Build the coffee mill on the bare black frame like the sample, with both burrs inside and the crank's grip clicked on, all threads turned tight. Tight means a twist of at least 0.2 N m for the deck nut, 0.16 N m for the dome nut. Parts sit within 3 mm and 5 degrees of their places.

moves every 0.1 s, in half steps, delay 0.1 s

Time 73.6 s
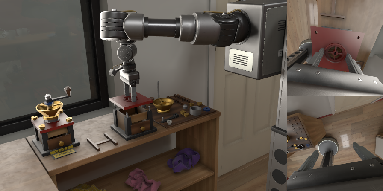C520 R632582690500600500585500553110e693503686 L479633588500600500457500590069e473541531

L501508498e500506500
hold
hold
hold
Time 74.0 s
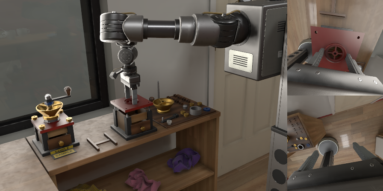C520 R632582689500600500585500553110e693503686 L480635588500600500457500590069e473543532

L502496501
hold
hold
hold
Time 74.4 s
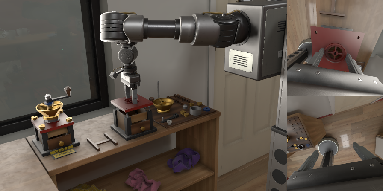C520 R632582689500600500585500553110e693503685 L480635588500600500457500590069e473543532

hold
hold
hold
L503494499
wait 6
L502500501
L502504501
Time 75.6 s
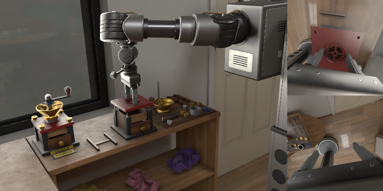C520 R632582689500600500585500553110e693503686 L480635588500600500457500590069e473543532

L500506500
L500504500
L502504501
L502504501
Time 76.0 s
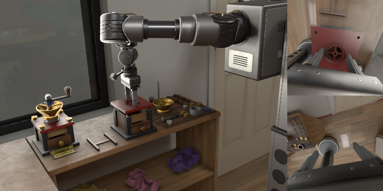C520 R632582689500600500585500553110e693503685 L480637588500600500457500590069e473544533

hold
L501498498
hold
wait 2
L502508501
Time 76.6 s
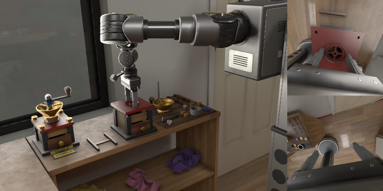C520 R632582689500600500585500553110e693503685 L480638588500600500457500590069e473544533

L502518501
L500520500
L500514500
L501506498
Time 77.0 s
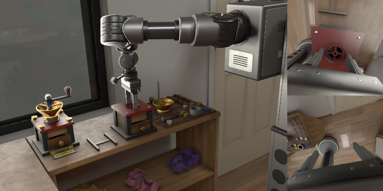C520 R632582689500600500585500553110e693503685 L480642588500600500457500590069e473546534

hold
L503498499
hold
hold
L502502501502500501513
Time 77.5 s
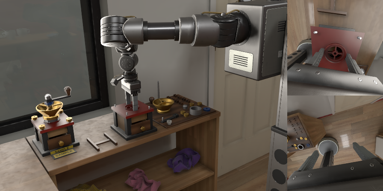C520 R632582689500600500585500553110e693503686 L480643588500600500457500590069e473546534

hold
hold
hold
L501492498
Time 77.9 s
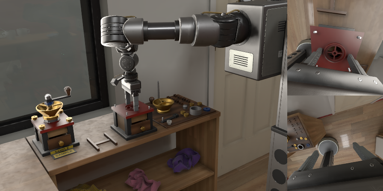C520 R632582689500600500585500553110e693503686 L480643588499600500457500590082e473547534

L500476500
L514460512500498500460e501476507
L537450528500498500460e501468528
L562460546500498500460e502474553
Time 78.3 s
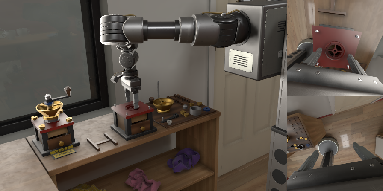C520 R632582689500600500585500553110e693503686 L481638589500600501457499590082e473544534

L578484559498496499469e506486582
L584508567498496499500
L584522567500496500500
L584526567501496498500
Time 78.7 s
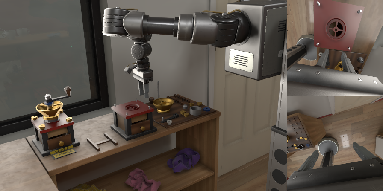C520 R633582689500600500585500553110e693503686 L496634600499600500454500589040e474541550

L584528564501496498500
L585528565500496500500e534518606
L584528567500496500500e543518606
L584530567500496500500e550520603
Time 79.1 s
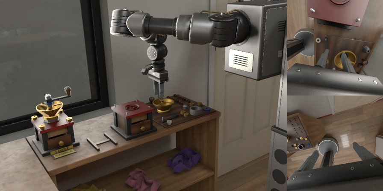C520 R632582689500600500585500553110e693503686 L514640614500600500452500588040e480545572

L585530565500494500500
L584530564
L582532563503496499500
L582534563503496499500
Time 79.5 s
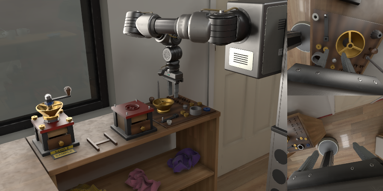C520 R632582690500600500585500553110e693502686 L532647629499600500449500586040e492550594

L582538563500496500500e575534576
L573542559500496500500e574534566
L564544550500496500500e563534549
L547538536e547530531
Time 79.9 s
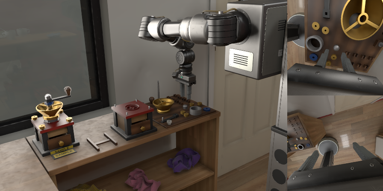C520 R632582689500600500585500553110e693503686 L549655642500600500446500584040e507558609

L529530522e531522519
L512516511
L504506505
hold
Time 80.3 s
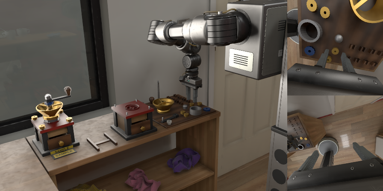C520 R632582689500600500585500553110e693503686 L556661648500600500445500584040e515563615

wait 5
L498500499
hold
L498500499
hold
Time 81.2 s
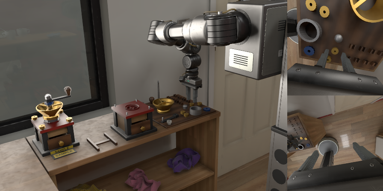C520 R632582689500600500585500553110e693503686 L556661648500600500445500584040e515563615

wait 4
L500510500
L500520500501498498500
L501526498
L500528500
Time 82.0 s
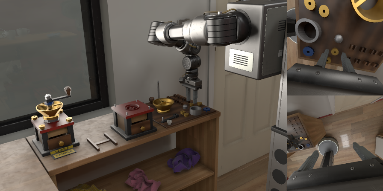C520 R632582689500600500585500553110e693503686 L556664648500600500445500583040e515565614

L500522500
L500514500
L500506500
hold
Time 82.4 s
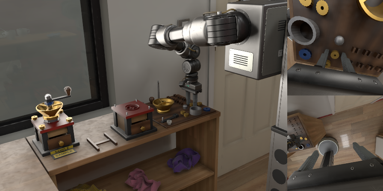C520 R632582689500600500585500553110e693503686 L556668648500600500444500583040e516568614

L500500500
L500500500500500500460
hold
hold
hold
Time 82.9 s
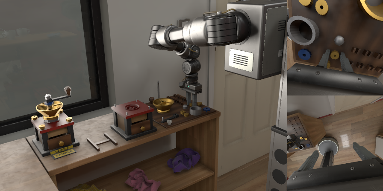C520 R632582689500600500585500553110e693503686 L556669648500600500444500583027e516568614

hold
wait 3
L500484500
L496468498500498500500
L482448491500488500500
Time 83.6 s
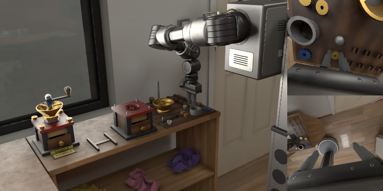C520 R632582690500600500585500553110e693503686 L556667648500600500444500583024e516568614

L466434480500476500500
L443436470500462500500e444454464
L426448461498450499500e436462450
L417458456498444499500e432472440
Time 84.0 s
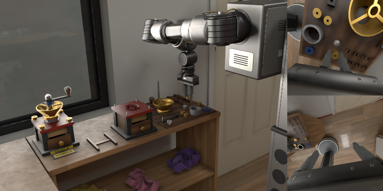C520 R633582690500600500585500553110e693503686 L549655644500600501431499573024e507559609

L413462454500442500500e431476430
L415466455500442500500e439474432
L415468455498442499500e445458433
L413470454498442499500e450458428
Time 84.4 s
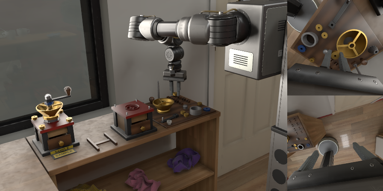C520 R632582689500600500585500553110e693503686 L531647635500600501407500538024e493553595

L413470454500442500500
L413472454500442500500
L412472456500440500500
L412472456498440499500
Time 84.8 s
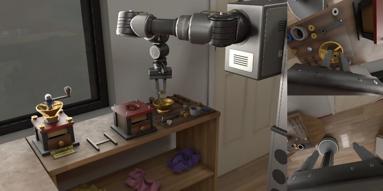C520 R632582689500600500585500553110e693503686 L513640625500600501400500495024e482547578

L412470453497440501500e475472428
L413472454499442502500e481464433
L419476457500444500500e485474438
L433492465500454500500
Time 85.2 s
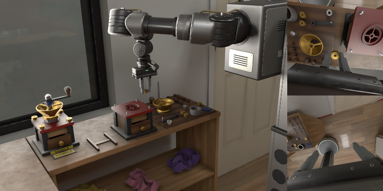C520 R632582689500600500585500553110e693503686 L494634616500600500412500452024e476542562

L449508473500466500500
L471518487499482502500
L490520497
L500512500
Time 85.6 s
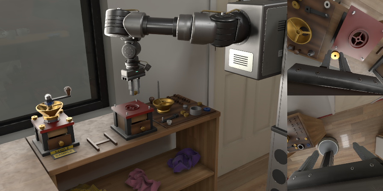C520 R632582689500600500585500553110e693503686 L482635610500600500427501431024e475542554

L502504501500500500500
hold
hold
hold
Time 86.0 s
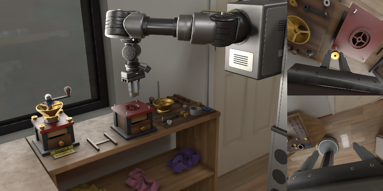C520 R632582689500600500585500553110e693503686 L482637610500600500428500431024e475543555

hold
hold
hold
hold
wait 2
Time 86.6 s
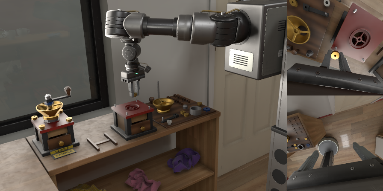C520 R632582689500600500585500553110e693503686 L482637610500600500428500431024e475543555

L509502491
L515504485
L512506486
L505506494
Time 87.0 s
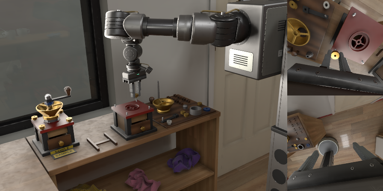C520 R632582689500600500585500553110e693503686 L484637608500600500428500431024e474544554

L501508498
L500510500
L500510500
L500508500
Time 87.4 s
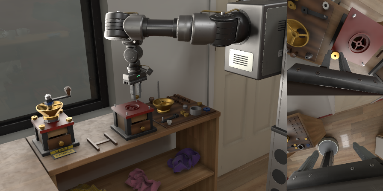C520 R632582689500600500585500553110e693503686 L484639608500600500428500431024e474545553

L501506498
hold
hold
hold
L501504498
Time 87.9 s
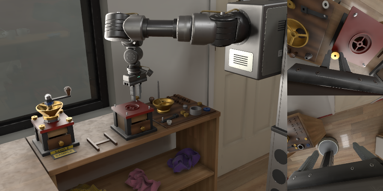C520 R632582690500600500585500553110e693503686 L484640608500600500428500431024e474546553

L501510498
hold
hold
L501500498
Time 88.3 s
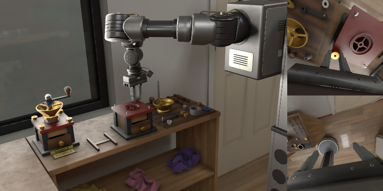C520 R632582690500600500585500553110e693503686 L484642608500600500428500431024e474546554

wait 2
L501500498500546500500
L501500498500592500500e501488503
L501500498500614500500
L501500498500614500500
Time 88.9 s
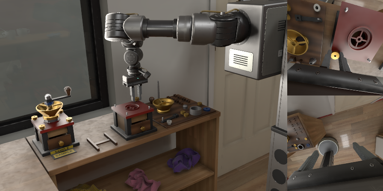C520 R632582689500600500585500553110e693503686 L484642608500600500410500457024e474545554

L501500498500614500500e502486505
L501500498500614500500
L501500498502614501500
L501500498502614501500e503486506
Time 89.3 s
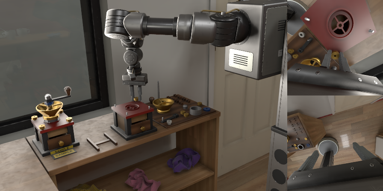C520 R632582690500600500585500553110e693502686 L484642608500600500408500539024e475543555

L501500498502616501500e503492506
L501500498501612503500
L501500498501614503500
L501500498502616501500e500502500
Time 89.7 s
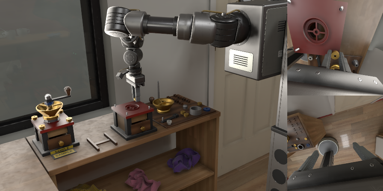C520 R632582690500600500585500553110e693503686 L484642608500600500466500594024e475541556

L501500498500614500500e497512494
L501500498500612500500
L501500498502612501500
L501500498502614501500
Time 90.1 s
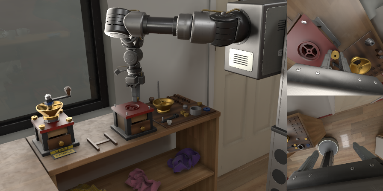C520 R632582690500600500585500553110e693502686 L484642608500600500547500588024e475542556

L501500498500614500500e499502497
L501500498500614500500
L501500498500614500500
L501500498500614500500e500500500
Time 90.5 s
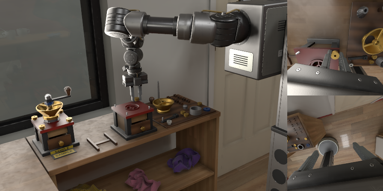C520 R632582690500600500585500553110e693503686 L484642608500600500597500524024e475542556

L501500498502612501500
L501500498502612501500
L501500498500614500500e500500500
L501500498499616502500
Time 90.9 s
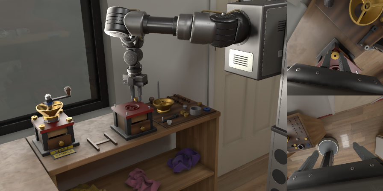C520 R632582690500600500585500553110e693503686 L484642608500600500583500445024e475541556

L501500498502612501500
L501500498502606501510
L501500498500566500500
L501500498500526500500
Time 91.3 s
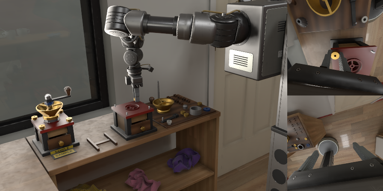C520 R632582690500600500585500553110e693503685 L485642608500600500516500401027e475540556

hold
hold
hold
hold
hold
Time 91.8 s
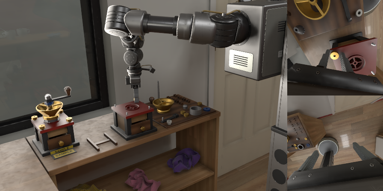C520 R632582689500600500585500553110e693503685 L485642608500600500505500400034e475540556

hold
L501500503
hold
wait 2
L501500498500454500500
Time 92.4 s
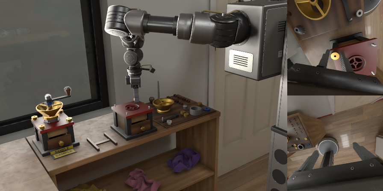C520 R632582689500600500585500553110e693503685 L485642608500600500505500400034e475540557

L501500498500408500500
L499500497500388500500
L500498500500386500500
L500500500500388500500
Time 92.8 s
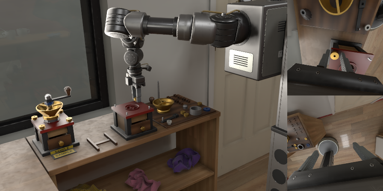C520 R632582689500600500585500553110e693503685 L485642608500600500555500417034e475543555

L499500502500386500500
L500500500498386499500e498506499
L500500500500386500500
L500500500500386500500
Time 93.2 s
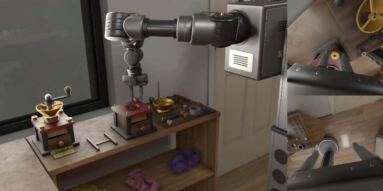C520 R632582689500600500585500553110e693503686 L485642608500600500599500485034e474545554

L501500498501388498500
L500498500501388498500
L500500500500386500500e499508497
L500500500498388499500
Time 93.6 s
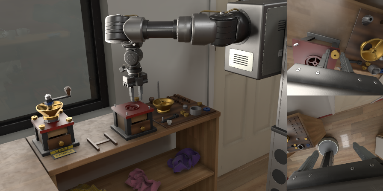C520 R632582689500600500585500553110e693502686 L485642608500600501577499563034e474548553

L503500499498386499500
L503500499500386500500
L500500500500386500500e498506499
L498500499500386500500e499494502
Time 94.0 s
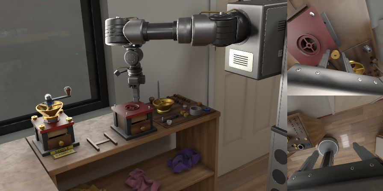C520 R632582690500600500585500553110e693503686 L485642608500600500506500600034e474550553

L500500500500386500500e501490503
L502500501501386498500
L502498501499386497500
L498498499498386499500e499504502
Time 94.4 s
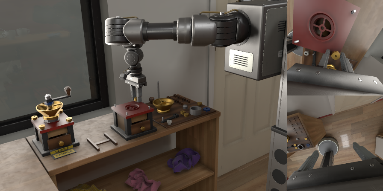C520 R632582689500600500585500553110e693503686 L485642608500600501430499571034e474550553

Re499500502 L498500499500388500500e500488504
L500500500500386500500
L502500501500394500500
L500500500500432500500
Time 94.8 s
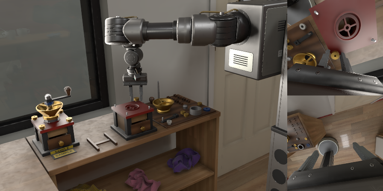C520 R632582689500600500585500553110e693503686 L485642608500600500400500496034e474550553

hold
L500500500
L500500500501500498466
hold
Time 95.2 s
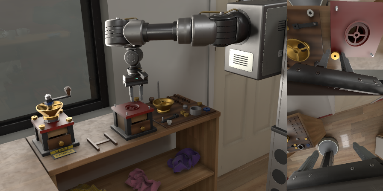C520 R632582689500600500585500553110e693503686 L485642608500600500406500466034e474551553

L500500500500500500500
hold
hold
hold
L502500501500546500500e500490504
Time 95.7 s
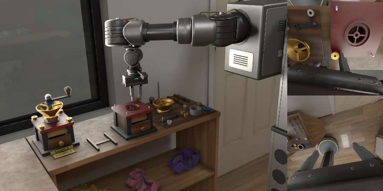C520 R632582689500600500585500553110e693503686 L485642608500600501406500466024e474551552

L502500501500594500500
L503500499499612502500
L503500499501612503500e501488503
L503500499500614500500
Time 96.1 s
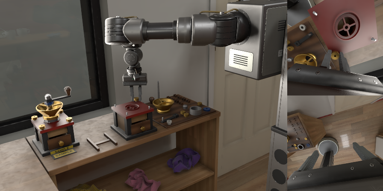C520 R632582689500600500585500553110e693503686 L484642608500600500402500519024e474549553

L503500499500616500500
L503500499500614500500e502490505
L503500499500614500500
L503500499502614501500
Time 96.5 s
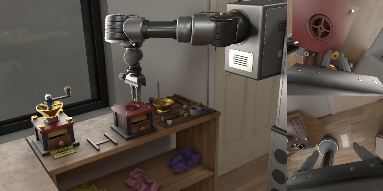C520 R632582689500600500585500553110e693503686 L484642608500600500448500585024e474547554

L503500499502614501500e501484503
L503500499502614501500
L503500499502614501500
L503500499500614500500
